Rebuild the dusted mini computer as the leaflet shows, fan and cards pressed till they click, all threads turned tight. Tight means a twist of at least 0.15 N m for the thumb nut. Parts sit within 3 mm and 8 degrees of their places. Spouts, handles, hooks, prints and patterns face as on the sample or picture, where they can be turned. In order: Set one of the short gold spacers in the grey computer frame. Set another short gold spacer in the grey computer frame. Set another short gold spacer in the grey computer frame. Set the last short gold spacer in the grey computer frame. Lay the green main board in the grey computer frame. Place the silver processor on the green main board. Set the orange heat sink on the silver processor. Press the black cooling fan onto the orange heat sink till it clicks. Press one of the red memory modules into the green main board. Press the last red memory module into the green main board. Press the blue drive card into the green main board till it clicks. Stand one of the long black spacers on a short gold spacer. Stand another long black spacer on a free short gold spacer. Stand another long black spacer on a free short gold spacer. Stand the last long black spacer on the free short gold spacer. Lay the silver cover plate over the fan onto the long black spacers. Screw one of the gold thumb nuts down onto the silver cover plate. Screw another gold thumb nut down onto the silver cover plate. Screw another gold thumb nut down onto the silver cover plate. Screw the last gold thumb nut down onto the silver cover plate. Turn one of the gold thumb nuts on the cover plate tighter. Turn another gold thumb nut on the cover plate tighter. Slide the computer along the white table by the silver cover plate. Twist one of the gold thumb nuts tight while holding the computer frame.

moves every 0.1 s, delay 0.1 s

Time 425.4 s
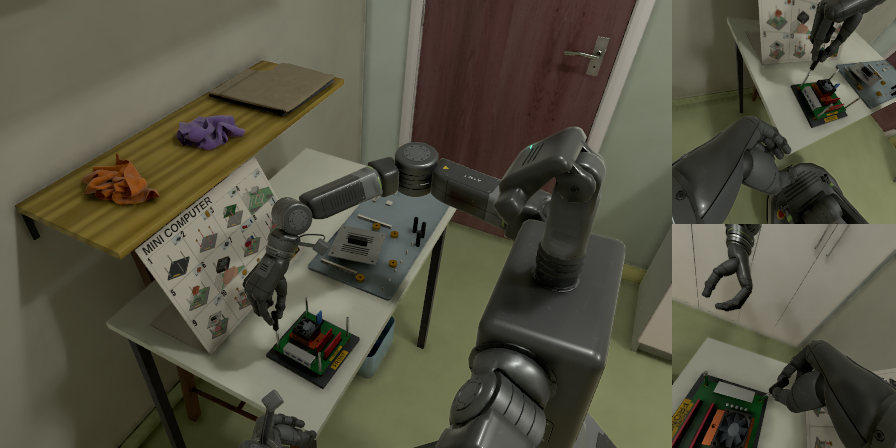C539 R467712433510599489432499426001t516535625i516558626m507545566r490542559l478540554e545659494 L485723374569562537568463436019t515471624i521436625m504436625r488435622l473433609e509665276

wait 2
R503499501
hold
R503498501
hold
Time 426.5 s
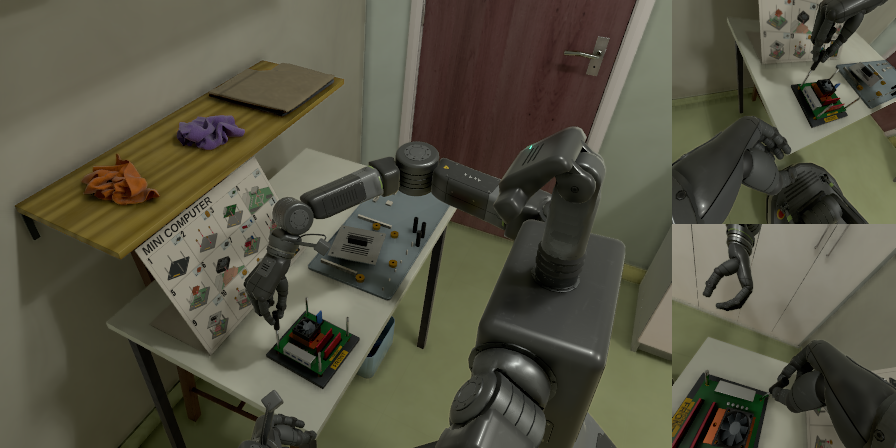C539 R468713433510599489432499426001t516535625i516558626m507545566r490542559l478540554e546659494 L485723374569562537568463436019t515471624i521436625m504436625r488435622l473433609e509665276

R501504502
R501504501
R501504500
R501502500
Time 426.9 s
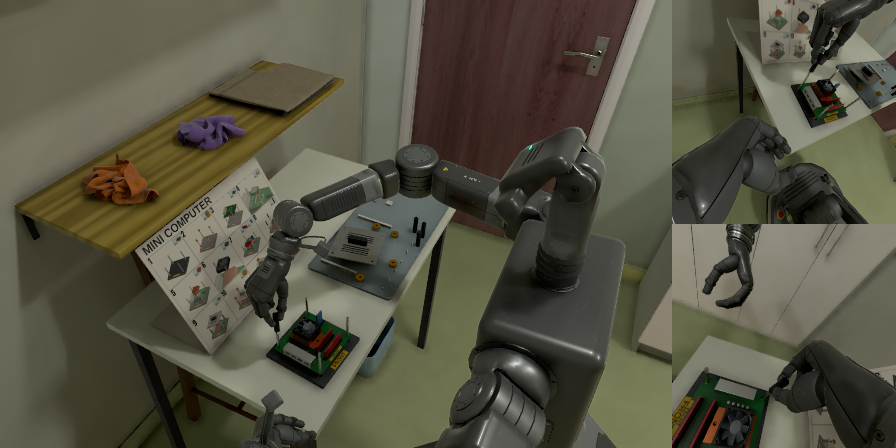C539 R467715433510599489432498426001t516535625i516558626m507545566r490542559l478540554e546660494 L485723374569562537568463436019t515471624i521436625m504436625r488435622l473433609e509665276

R501501500
hold
hold
hold
R501504501
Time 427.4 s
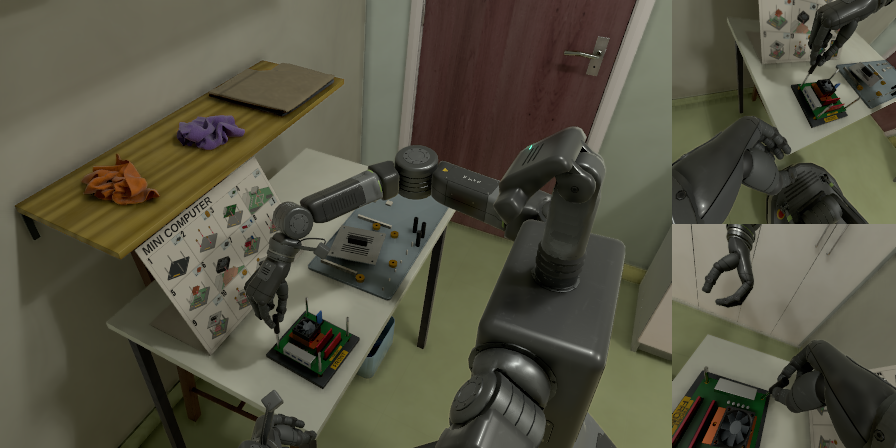C539 R467716433510599489432498426001t516535625i516558626m507545566r490542559l478540554e546661494 L485723374569562537568463436019t515471624i521436625m504436625r488435622l473433609e509665276

R501511501
R501519500
R501522500500501501500
R502522501e500510499
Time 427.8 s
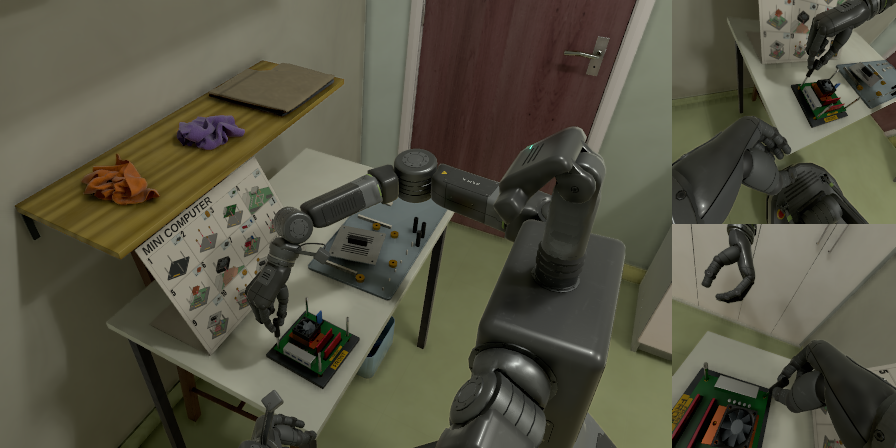C539 R467720433510599489432498426001t516535625i516558626m507545566r490542559l478540554e546664494 L485723374569562537568463436019t515471624i521436625m504436625r488435622l473433609e509665276

R502519501e500508499
R501513500
R501509500t501506498i501494498
R501503501t500502499i500498499
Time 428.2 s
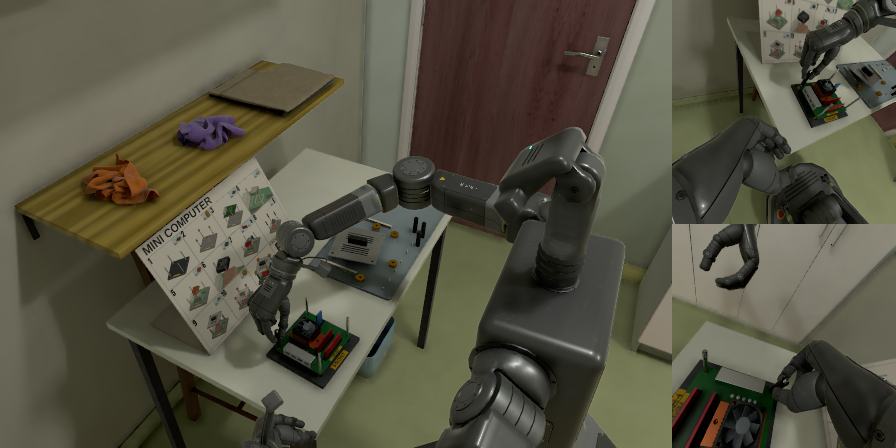C539 R467730433509599489432498427001t516535625i516558626m507545566r490542559l478540554e546669493 L485723374569562537568463436019t515471624i521436625m504436625r488435622l473433609e509665276

Rt500499500i500501500
Rt500499500i500501500
R501499500t500498500i500502500
Rt500498500i500502500
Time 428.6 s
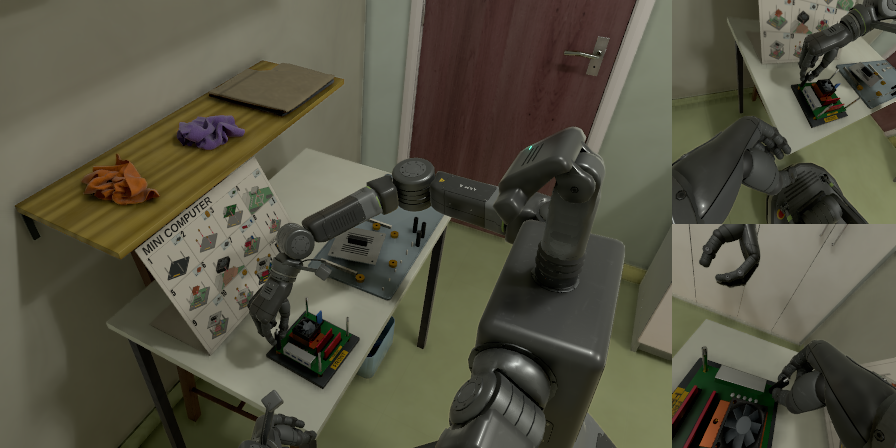C539 R467730434509599489432498427003t516534625i516560626m507545566r490542559l478540554e546669493 L485723374569562537568463436019t515471624i521436625m504436625r488435622l473433609e509665276

Rt500495500i499505500m500500501r500500501l500500501
Rm500498504r500500502l500499502
Ri499503499m500499505l501498503
Rt500500499m499500505r500500502l501499503
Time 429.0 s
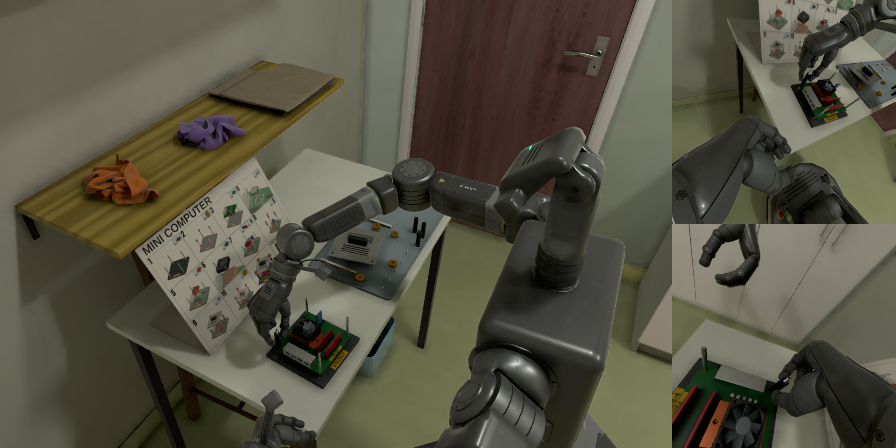C539 R467730433509599489432498427009t515530625i515564626m507544567r490542560l478540555e546669493 L485723374569562537568463436019t515471624i521436625m504436625r488435622l473433609e509665276

Ri500500499r500500502l501499502
Rm500500502r500500502l500500502
Rm500500502r500500502
Rr500500502
Rl500500501
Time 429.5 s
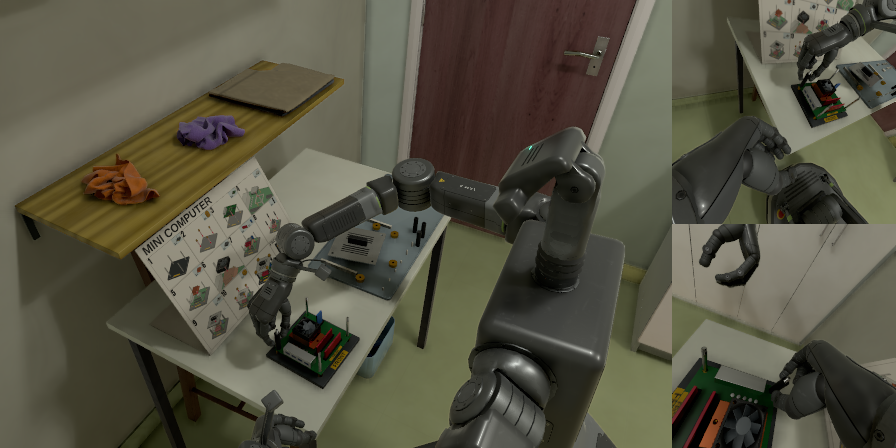C539 R467730433509599489432498427009t516530624i515564625m506544573r490542563l478539558e546669493 L485723374569562537568463436019t515471624i521436625m504436625r488435622l473433609e509665276

Rm500500501r500500501
Rr500499501
R501498501
R501490501r500499501
R502481501
R505474503
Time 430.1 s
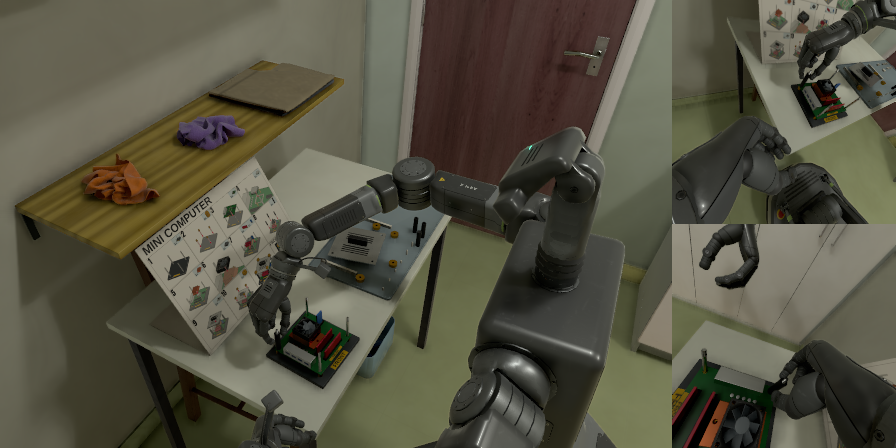C539 R467727434509599489432498427009t516530624i515564625m506543574r490540566l478539559e546667494 L485723374569562537568463436019t515471624i521436625m504436625r488435622l473433609e509665276

R509473508
R517476520500499500500e516485518
R526481531t500498500i500501500e525487526
R533486538e533492530
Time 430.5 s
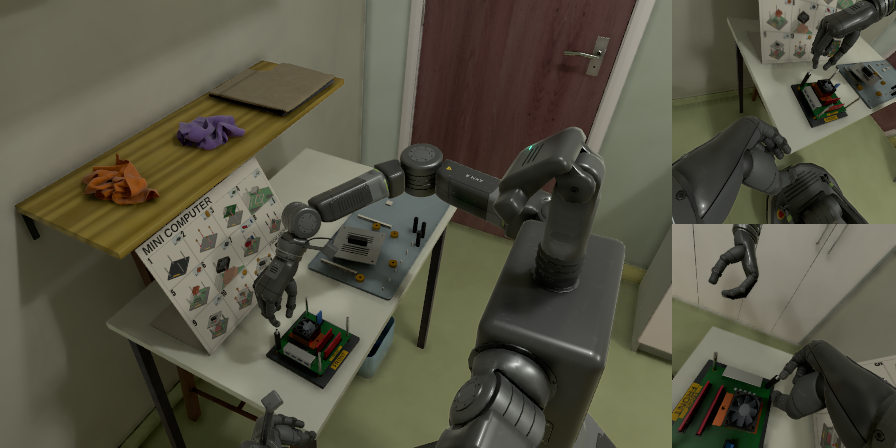C539 R472718439509599489432498427009t516530624i515564625m506543574r490540566l478539559e550662498 L485723374569562537568463436019t515471624i521436625m504436625r488435622l473433609e509665276

R536491541e537497530
R536494543500499500500e540498528
R537497543500498499500e539500524
R536498542e541501521
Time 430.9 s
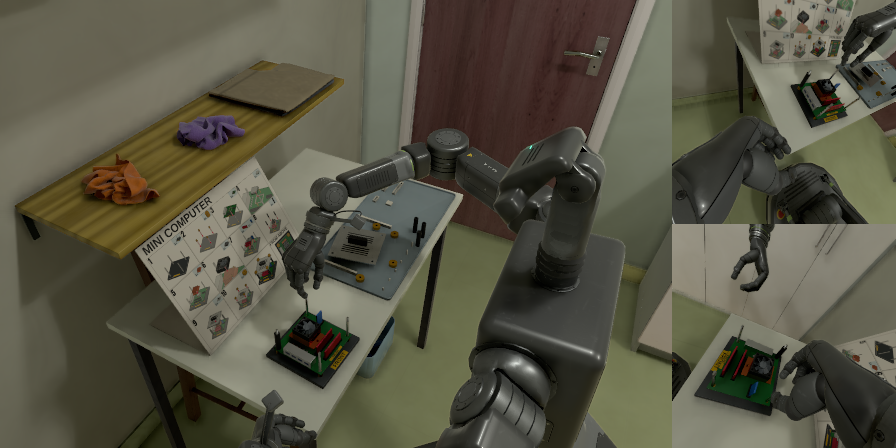C539 R487715457509599489433498426011t515528624i515565625m506544574r490540566l478539559e566660512 L485723374569562537568463436019t515471624i521436625m504436625r488435622l473433609e509665276

R537500543e543502519
R537500543
R537500542501499499500
R536501543501498499500
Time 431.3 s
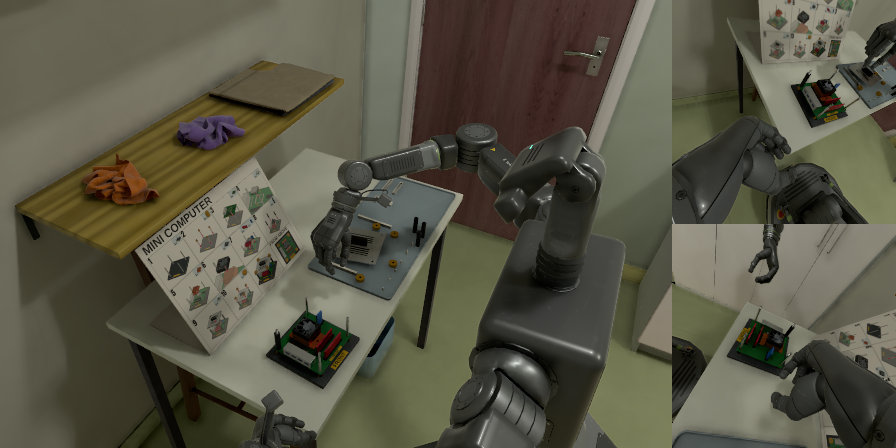C539 R503714476509599489433498425012t515528624i515565625m506544574r490540566l478539559e584661520 L485723374569562537568463436019t515471624i521436625m504436625r488435622l473433609e509665276

R537501543e538501507
R536501543e538499505
R537501543500499500500e536499503
R536501542
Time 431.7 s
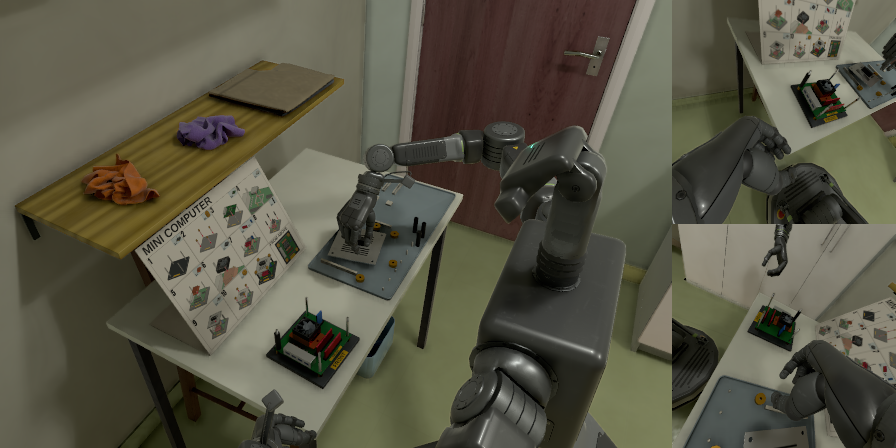C539 R518715494510599490435499424012t515528624i515565625m506544574r490540566l478539559e602662523 L485723374569562537568463436019t515471624i521436625m504436625r488435622l473433609e509664276

R535500542500499499500
R536502542
R535502542501499499500
R534503541
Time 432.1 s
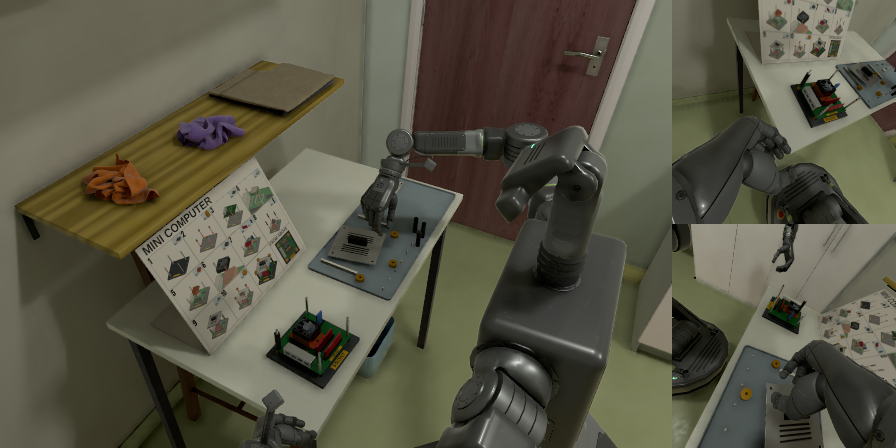C539 R534716512510599490436499423012t515528624i515565625m506544574r490540566l478539559e615662523 L485723374569562537568463436019t515471624i521436625m504436625r488435622l473433609e509665276

R534504540
R533505539500499500500
R532506538e511498498
R529509535501499499500e506498499
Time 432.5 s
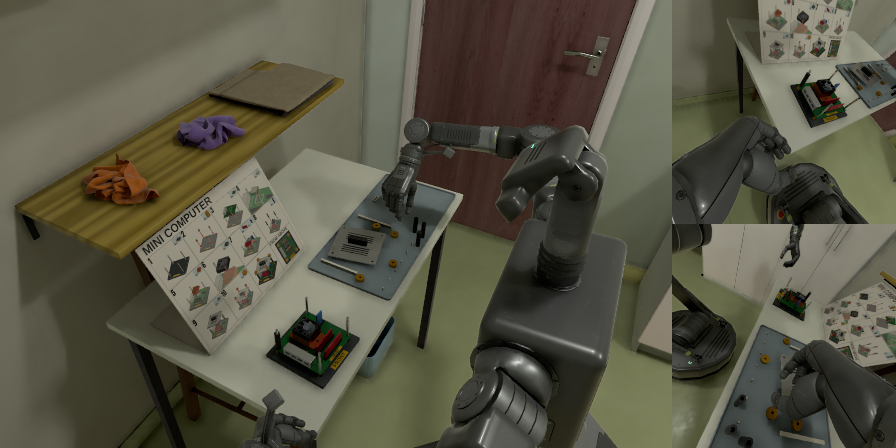C539 R550719532510599490437499423012t515528624i515565625m506544574r490540566l478539559e625663522 L485723374569563537568463436019t515471624i521436625m504436625r488435622l473433609e509665276

R526511532501499499500e503501499
R518515522e499503500
R509516511
R504514504
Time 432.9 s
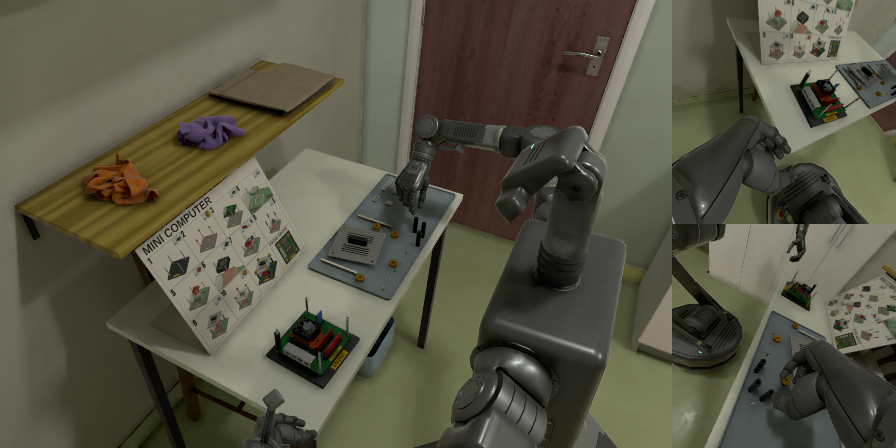C539 R558725542511599491437500422012t515528624i515565625m506544574r490540566l478539559e625664522 L485723374569563537568463436019t515471624i521436625m504436625r488435622l473433609e509665276

R500508500
R499504499
hold
hold
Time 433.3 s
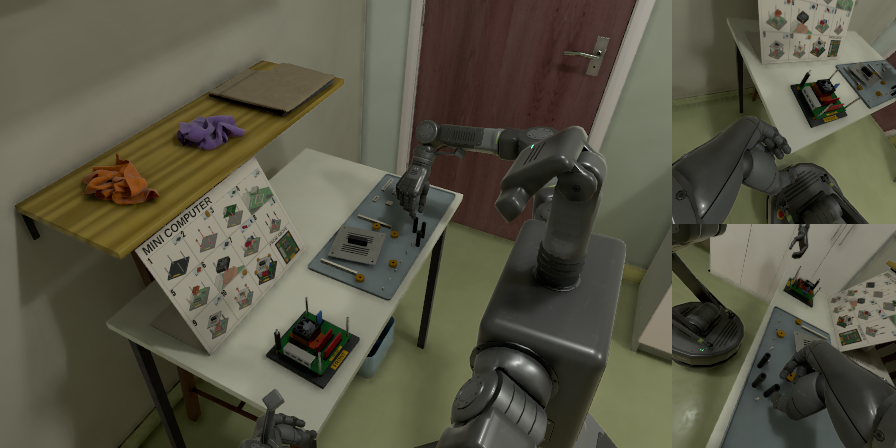C539 R559728542511599491437500422012t515528624i515565625m506544574r490540566l478539559e624664522 L485723374569563537568463436019t515471624i521436625m504436625r488435622l473433609e509665276

hold
hold
hold
R499499499
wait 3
R499504500
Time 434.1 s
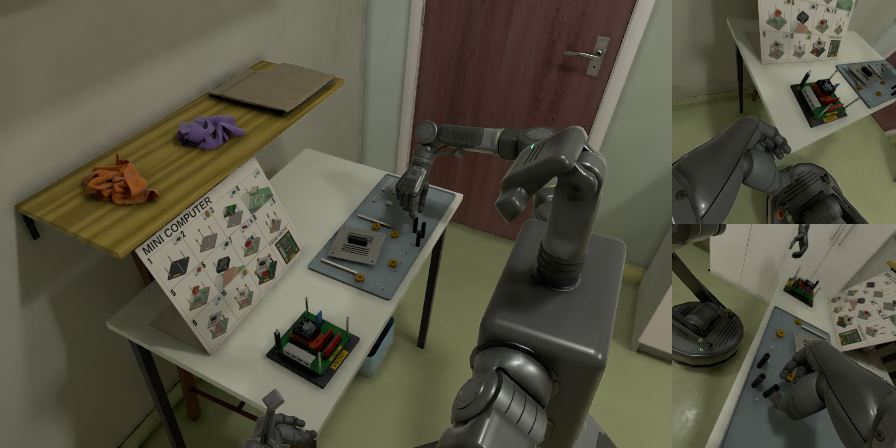C539 R558727542511599491437500422012t515528624i515565625m506544574r490540566l478539559e624664522 L485723374569563537568463436019t515471624i521436625m504436625r488435622l473433609e509665276

R499510500
R500514500
R500515500
R500514500
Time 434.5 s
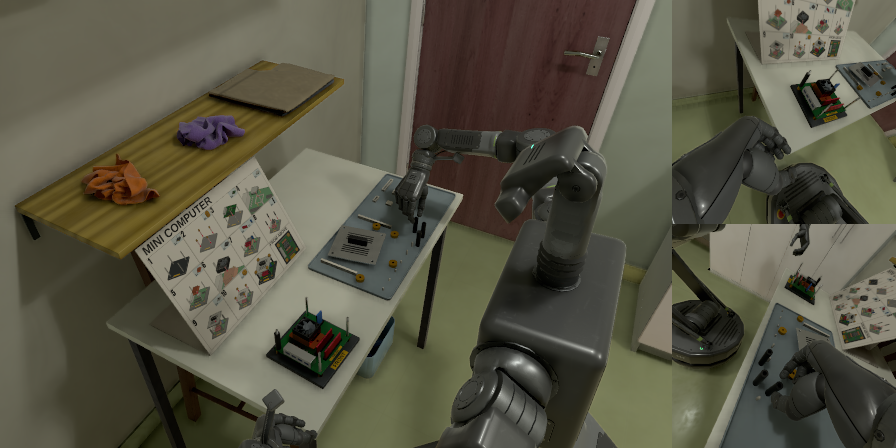C539 R558733542511599491437500422012t515528624i515565625m506544574r490540566l478539559e623666522 L485723374569563537568463436019t515471624i521436625m504436625r488435622l473433609e509665276

R500511499
R500505499
hold
hold
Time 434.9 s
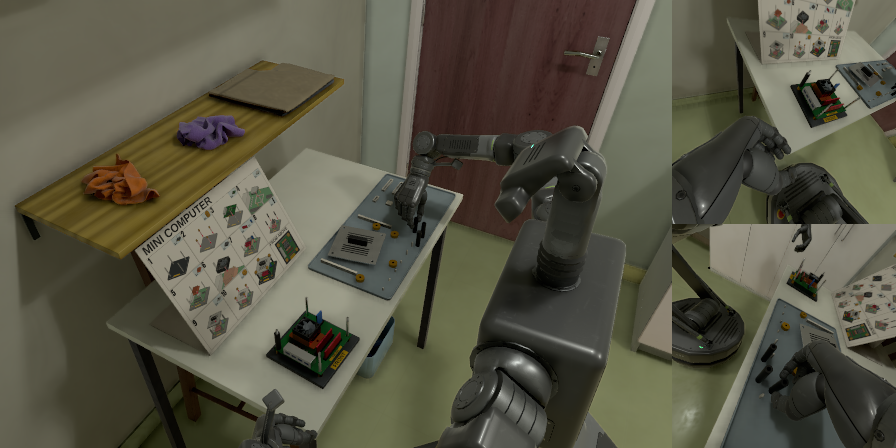C539 R558736542511599491437500422012t515528624i515565625m506544574r490540566l478539559e622667522 L485723374569563537568463436019t515471624i521436625m504436625r488435622l473433609e509665276

Rt500504500i500497500
hold
Rt500504500i500497500
Rt500503500i500496500
Rt499503500
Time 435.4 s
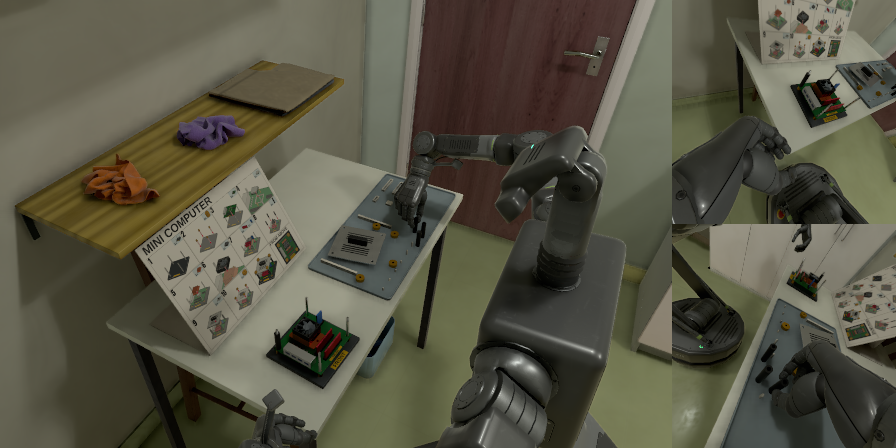C539 R558736542511599491437500422006t516532624i516562625m506544574r490540566l478539559e622667522 L485723374569563537568463436019t515471624i521436625m504436625r488435622l473433609e509665276

Rt499503500i500496500
Rt500503500i501496500
Rt500501500i500499500
R500500500t501505498i501495498m500500498r500500499l501501499
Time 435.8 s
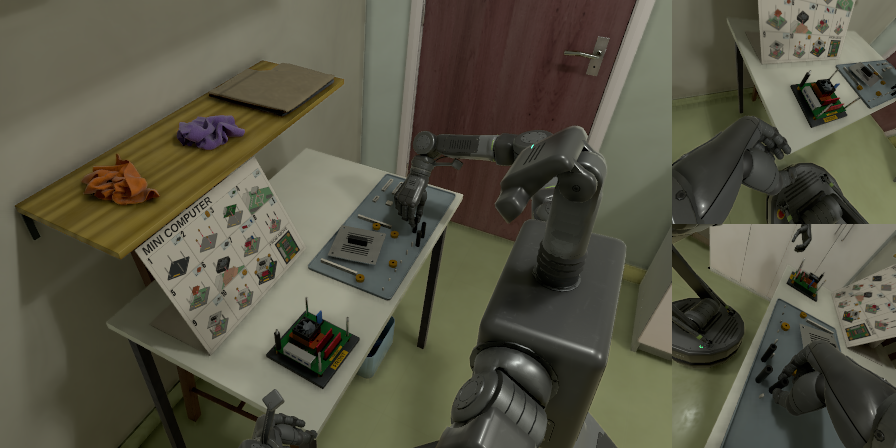C539 R558736542511599491437500422003t515534624i516559626m506544574r490540566l478539559e622667522 L485723374569563537568463436019t515471624i521436625m504436625r488435622l473433609e509665276

Rm500500497r500500497l501501497
R500496500t501506498i501494498m500500497
R500488499t500506499m500500497r500500497l500500498
R500483499m500500497r500500497l500500498
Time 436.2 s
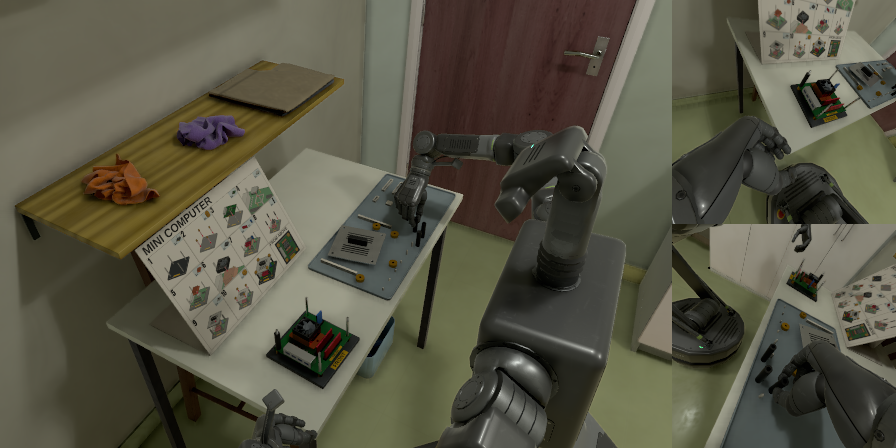C539 R558734542511599491437500422001t515535624i516558625m506544571r490540563l479540556e623666522 L485723374569563537568463436019t515471624i521436625m504436625r488435622l473433609e509665276

R500483500m500500497l500501498
R500487500
Rm500500497r500501498l500501499
hold
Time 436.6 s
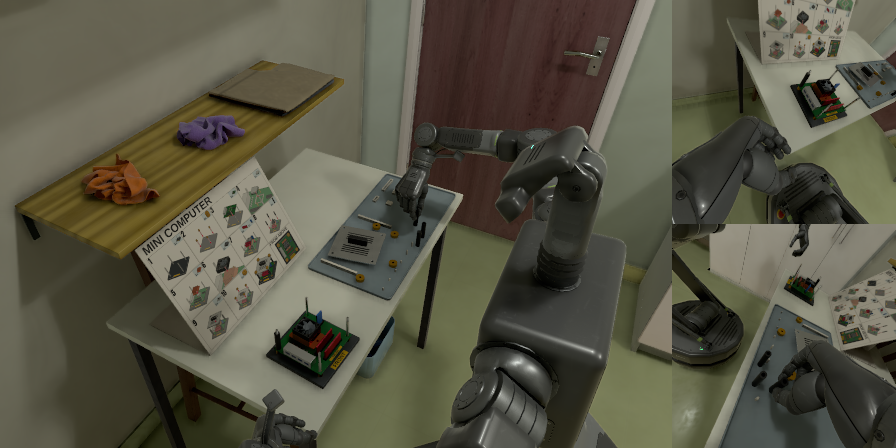C539 R558729542511599491437500422001t515535624i516559625m506544568r490540560l478540554e624665522 L485723374569563537568463436019t515471624i521436625m504436625r488435622l473433609e509665276

hold
R497492496500499500500
R493484491
R484480482
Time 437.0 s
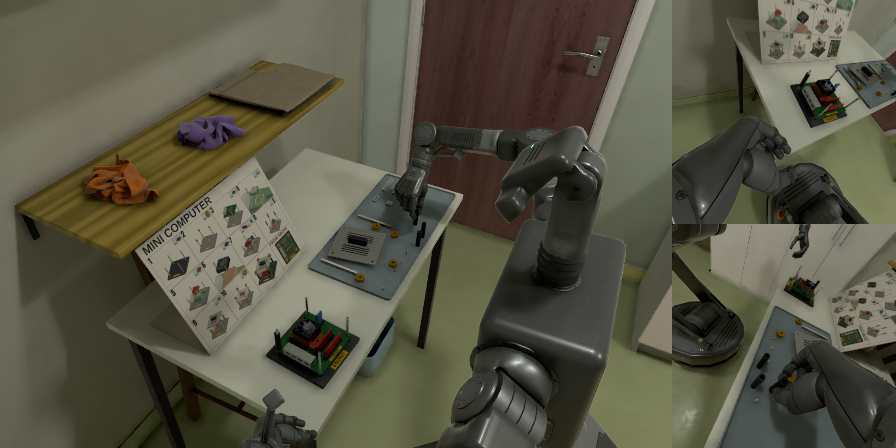C539 R557726540511599491438500422001t515535624i516559625m507544566r490541559l478541554e624664522 L485723374569563537568463436019t515471624i521436625m504436625r488435622l473433609e509665276

R476481474500499500500
R469482466e491494502
R466484462500499500500e488494502
R464485459500499500500e482496503
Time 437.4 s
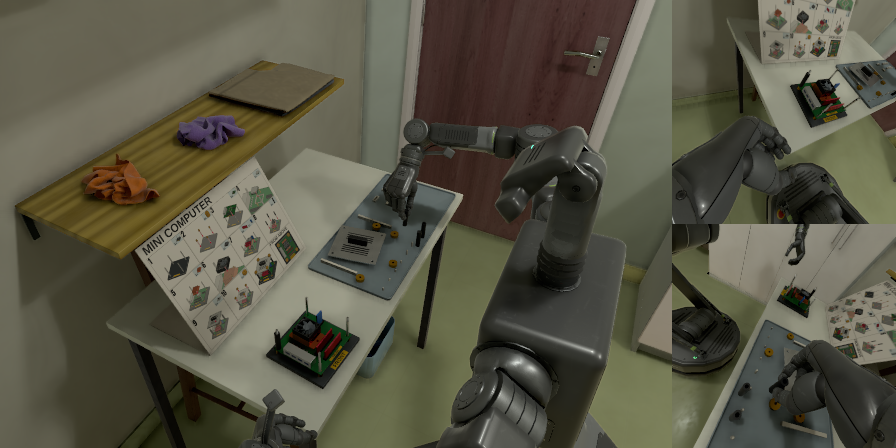C539 R545719527511599492439500421001t515535624i516559625m507544566r490541559l478541554e621662523 L485723374569563537568463436019t515471624i521436625m504436625r488435622l473433609e509665276

R464487459500499500500e480497502
R464489459499498500500e475498502
R464490459e473498501
R465491460500499500500e471498500
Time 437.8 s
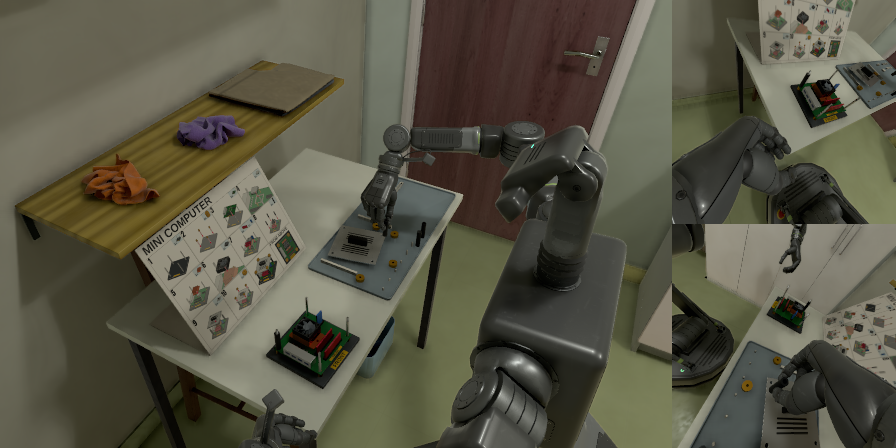C539 R531715511512599492441500419001t515535624i516559625m507544566r490541559l478541554e613661524 L485723374569563537568463436019t515471624i521436625m504436625r488435622l473433609e509664276

R464489460500499501500e468496499
R464490459500499501500
R465490460500499500500
R465489460500498500500
